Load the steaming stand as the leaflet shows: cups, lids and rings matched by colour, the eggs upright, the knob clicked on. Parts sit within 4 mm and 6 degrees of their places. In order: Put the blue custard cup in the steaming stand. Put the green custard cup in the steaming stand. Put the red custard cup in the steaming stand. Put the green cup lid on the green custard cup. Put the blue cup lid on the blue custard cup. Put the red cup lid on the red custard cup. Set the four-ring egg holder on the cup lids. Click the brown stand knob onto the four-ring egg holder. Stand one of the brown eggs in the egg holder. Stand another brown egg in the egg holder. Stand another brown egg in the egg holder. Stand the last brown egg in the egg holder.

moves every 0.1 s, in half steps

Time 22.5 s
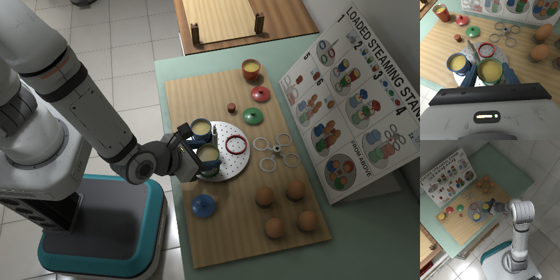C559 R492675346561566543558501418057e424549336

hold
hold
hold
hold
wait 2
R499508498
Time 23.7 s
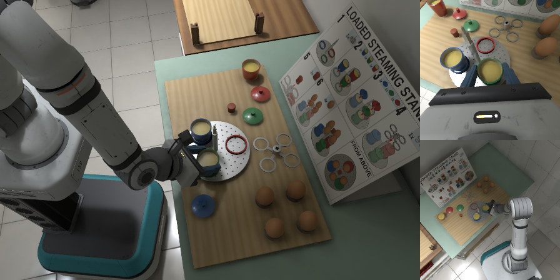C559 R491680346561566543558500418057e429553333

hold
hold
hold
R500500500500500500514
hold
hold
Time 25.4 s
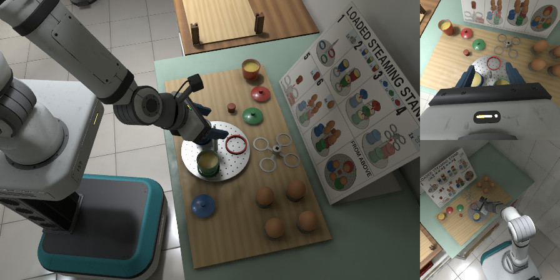C559 R496659361559575531549498413072e408540353

R533510602493524519500
R534516595493526514500
R525512567494520509500
R512506537498514504500
R506502520498510501500
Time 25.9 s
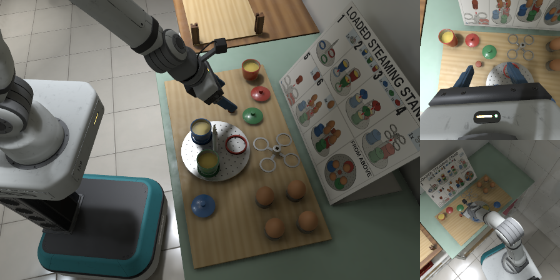C559 R503662381554582516532497405077e413541363

R508502519498508501500
R508504523498506501500
R506504520498506501500
R507502522499508498500
R510502522499508498500
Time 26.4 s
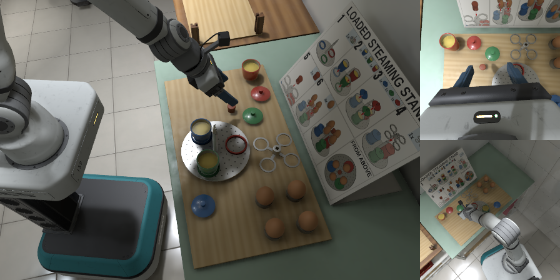C559 R505662386555583510526495403077e415542367

R511504524499508498500
R516508542497516495500
R527512571496528491500
R535514590497534485500
R535514590500534481500
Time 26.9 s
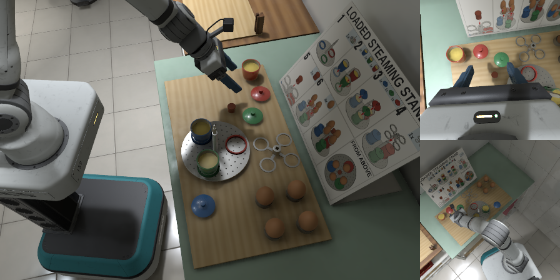C559 R510665400560580497507492401077e421546378

R534512585502532477500
R533514584504530476500
R533522584505526475500
R532528582507524474500
R524532563506518480500
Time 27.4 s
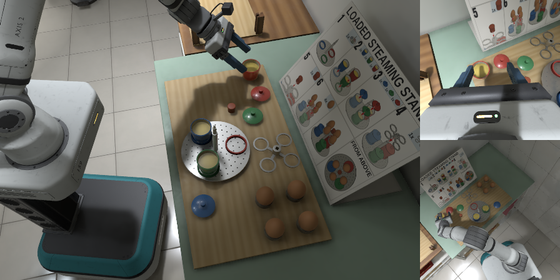C559 R519670422573566482479497402077e430559398

R515532541503510486500
R507520517501504494500
R502508506501502497500
hold
R499500498
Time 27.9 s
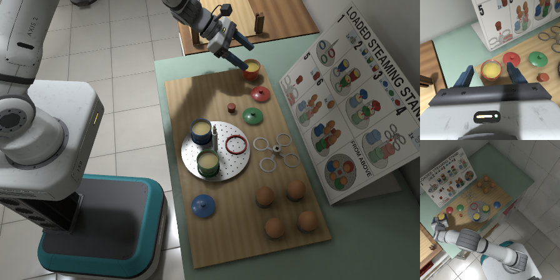C559 R521675428576562479474499404077e433565404

hold
hold
hold
R508524495501500502500
R518546491
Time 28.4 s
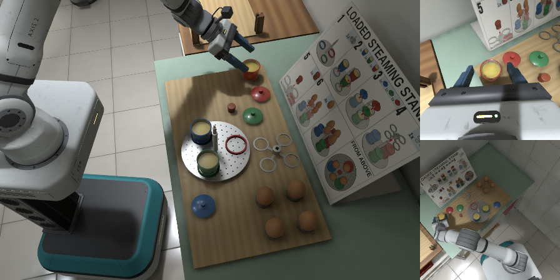C559 R522678427576562479474500404077e434566404

R521550491
R516534495
R506516498
hold
hold
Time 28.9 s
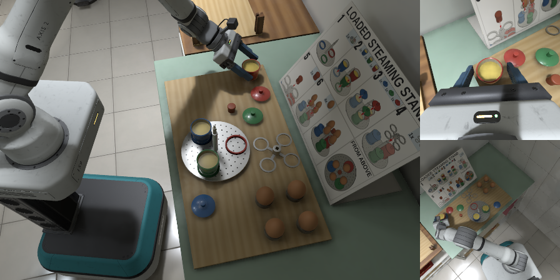C559 R525684426575562479474500404077e439571406

R500498500501498502473
hold
R501498497500500500500
hold
R500500500
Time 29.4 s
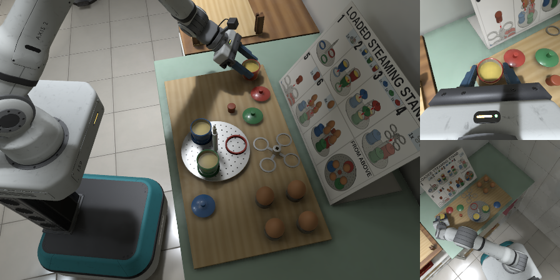C559 R525684426575563480474500403057e439571405

hold
hold
hold
R496480491500504500500
R494462476500510500500
R488460446500522500500
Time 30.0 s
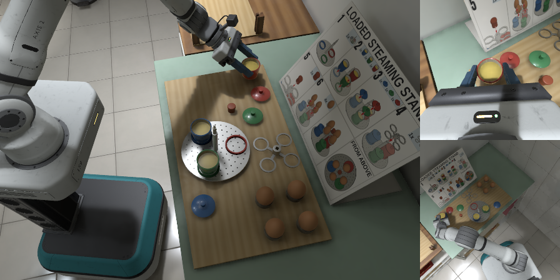C559 R524679423574563476470500405057e437568404

R482476418500532500500
R480486408500538500500
R480486411498540501500
R480488415498540501500
R481488419500540500500
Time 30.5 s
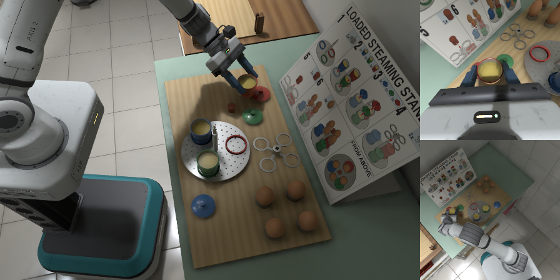C559 R519676400562563453440499420057e437564398

R482488421500538500500
R480488422500538500500
R480490422497540499500
R479490420497540499500
R479492420500538500500
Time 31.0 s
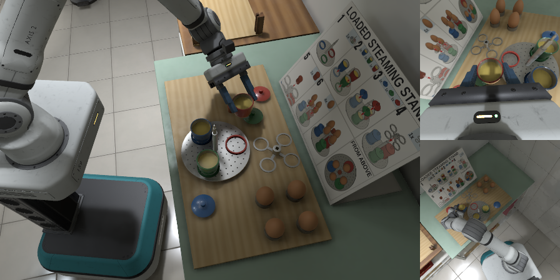C559 R514673379542562434416499446057e439563392

R477492417500538500500
R475498414500538500500
R476504415500536500500
R482514433498526501500
R490520459498516501500
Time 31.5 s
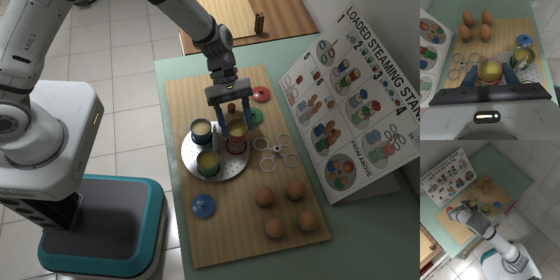C559 R509674359521562425404499472057e443563384

R496516483
hold
R497500499
hold
R500498500500502500500
